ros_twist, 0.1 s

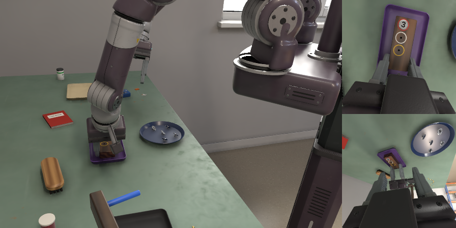R 471 154 176, -18 50 -85, -84 -52 -13, 60. L 410 347 25, 29 -28 -91, -68 -74 1, 43. Camera -82 858 484, 44 -78 -44, -86 -51 6

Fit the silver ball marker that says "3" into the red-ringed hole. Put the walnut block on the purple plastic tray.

right_twist: {linear: {x: 0.000, y: 0.000, z: 0.000}, angular: {x: 0.00, y: 0.00, z: 0.00}}
right_gripper: {position: 0.060}
left_twist: {linear: {x: 0.000, y: 0.000, z: 0.000}, angular: {x: 0.00, y: 0.00, z: 0.00}}
left_gripper: {position: 0.055}
